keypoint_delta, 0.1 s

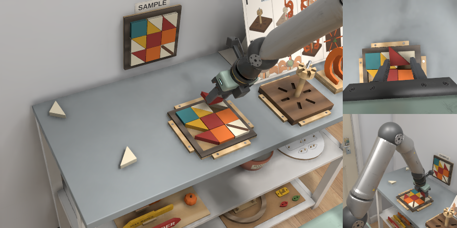R 191 761 844, -32 90 28, 84 13 53, 46. Camera 823, 6 70 71, 100 -8 0

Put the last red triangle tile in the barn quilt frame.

R515505493503498506495498496
